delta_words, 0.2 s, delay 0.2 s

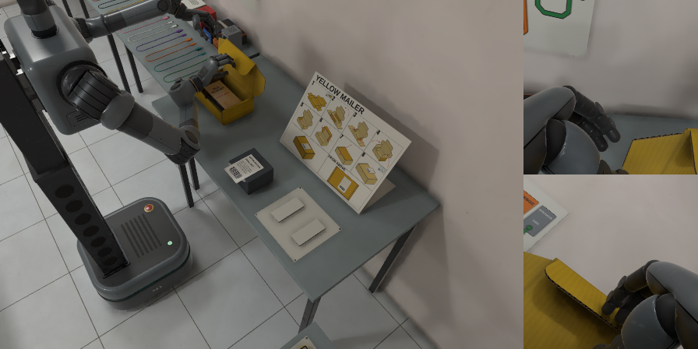R -124 956 1274, 73 41 54, 33 -91 25, 33, tips 17 23 123, 26 72 125, 6 73 123, -15 70 121. L -202 937 1463, 50 65 -57, -72 -7 -70, 31, tips 17 -23 123, 26 -70 125, 6 -70 124, -15 -70 121. Base. Camera 1125, 1 79 61, 100 -1 0

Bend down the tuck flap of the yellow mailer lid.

R left 15 up 37 near 20 tipaway 0 open 8t500496500i500503500m500504501r500504500 L right 1 down 1 close 1t500500500i500500500m500500500r500500500 B500500500
